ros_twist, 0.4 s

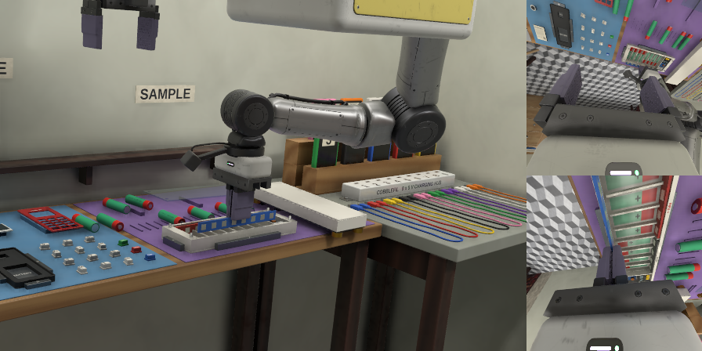R 286 -116 58, 0 0 -100, 100 -8 0, 2. L 420 51 333, 0 0 -100, 0 -100 0, 94. Base. Camera -563 778 405, 65 -73 -22, -73 -68 9

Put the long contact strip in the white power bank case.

right_twist: {linear: {x: -0.001, y: 0.001, z: -0.009}, angular: {x: 0.00, y: 0.00, z: 0.00}}
right_gripper: {position: 0.000}
left_twist: {linear: {x: 0.000, y: 0.000, z: 0.000}, angular: {x: 0.00, y: 0.00, z: 0.00}}
left_gripper: {position: 0.094}
cmd_vel: {linear: {x: 0.000, y: 0.000}, angular: {z: 0.000}}
